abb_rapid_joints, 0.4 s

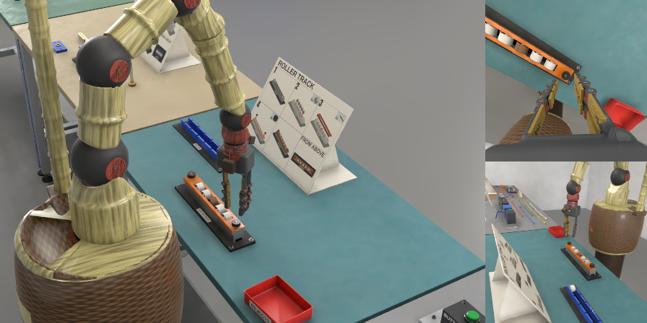R joints -20 9 43 108 -1 19 161, 423 142 132, 0 -1 -100, 64 -77 1, 37. Torso joints 382. Camera -253 -1412 1372, 34 77 -55, 91 -41 0
MoveAbsJ [-20.0,9.3,43.0,108.4,-1.2,19.3,161.2], vmax, fine, tool0;
g_MoveTo 36.9;
Set_torso [382.2];

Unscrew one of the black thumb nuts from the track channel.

MoveAbsJ [-19.7,9.5,43.2,108.4,-0.3,18.9,160.5], vmax, fine, tool0;
